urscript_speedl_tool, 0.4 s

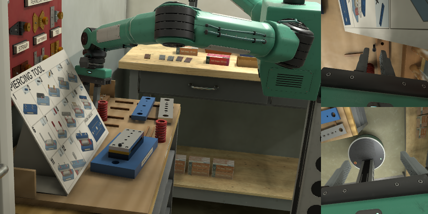R 140 225 1873, 0 100 -1, 16 1 99, 110. L -195 473 1439, -5 99 -13, -93 0 38, 24. Base. Camera 566, 2 31 95, 100 -6 0

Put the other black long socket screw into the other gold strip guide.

speedl(in_tool([0.000, 0.000, 0.000, 0.00, 0.00, 0.00]), a=5) # right
rq_move(0) # right
speedl(in_tool([0.002, -0.001, 0.004, 0.00, 0.00, 0.00]), a=5) # left
rq_move(200) # left
set_base([0.000, 0.000, 0.000])
